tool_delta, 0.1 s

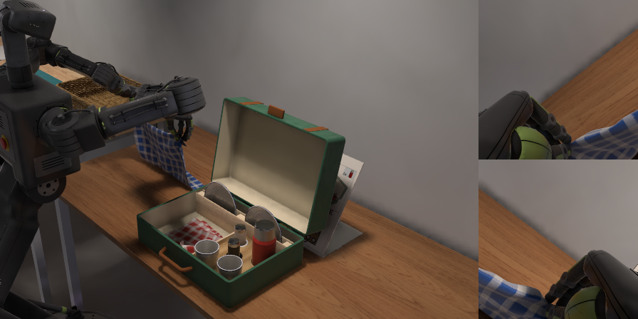R -193 822 1759, 9 99 10, 74 -13 66, 0, tips 15 36 125, 23 50 126, 4 51 125, -12 47 122, -28 49 110. L -348 820 1930, 10 99 10, -73 14 -67, 0, tips 16 -38 125, 22 -50 126, 4 -50 126, -13 -46 122, -28 -49 109. Base. Camera 1021, 0 46 89, 100 -1 0

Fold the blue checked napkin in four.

R500469520499500500500t503521492i497488495m501494497r500500500l500500500 L500530519501500500500t501479492i498511495m500506496r500500500l500499500 B500500500
